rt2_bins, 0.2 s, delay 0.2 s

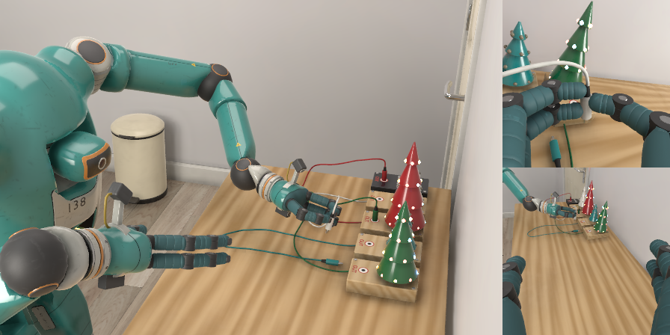R 479 -351 324, 37 86 -35, 93 -33 17, 126, tips 0 -75 146, 12 74 147, -12 74 147. L 626 115 111, 89 -44 -10, -40 -87 30, 3, tips 0 11 129, 12 -8 130, -12 -10 131. Base. Camera 787 -1111 846, -23 86 -45, 96 27 1

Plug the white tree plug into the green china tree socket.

0 128 128 128 128 128 128 0 128 128 128 128 128 128 128 128 128 152 122 118 139 123 130 255 128 128 128 128 128 128 128 128 128 128 128 128
